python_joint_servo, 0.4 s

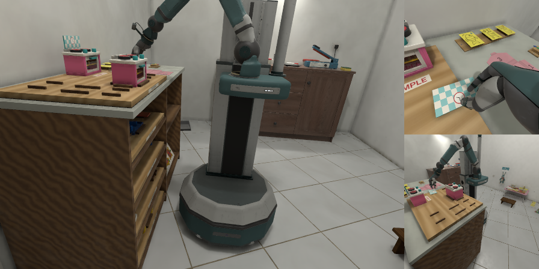R joints 104 22 110 14 54, -39 -566 863, 44 -25 -86, -79 -56 -24, 9, tips 15 30 125, 16 63 126, 6 43 74. Torso joints 489. Base. Camera 1148 -97 1012, -92 -6 -39, -10 99 6
arm.servo_j([1.807, 0.385, 1.919, 0.250, 0.934])
arm.gripper.move(0.009)
arm.move_thumb(0.015, 0.030, 0.125)
arm.move_index(0.016, 0.063, 0.126)
arm.move_middle(0.006, 0.043, 0.074)
torso.move(0.489)
base.move(0.000, 0.000, 0.000)

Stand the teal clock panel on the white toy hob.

arm.servo_j([1.828, 0.343, 2.001, 0.244, 1.484])
arm.gripper.move(0.008)
arm.move_thumb(0.015, 0.030, 0.124)
arm.move_index(0.015, 0.063, 0.126)
arm.move_middle(0.006, 0.043, 0.075)
